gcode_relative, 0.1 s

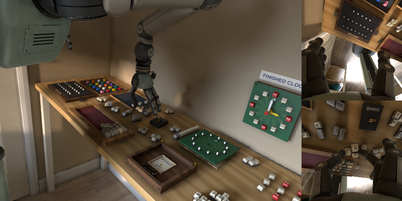R 453 -197 916, 1 -5 -100, 1 -100 5, 28, tips 0 -24 145, 23 78 145, 0 22 146, -23 83 143. L 477 320 1082, 0 0 -100, 0 -100 0, 126, tips 0 76 145, 23 -74 147, 0 -74 147, -23 -74 147. Base. Camera -318 -627 1317, 82 41 -39, 49 -86 12

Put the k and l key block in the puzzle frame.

T1 G91 G1 X-10.9 Y9.8 Z0.0 A-0.1 B-0.1 C6.5 S13.6
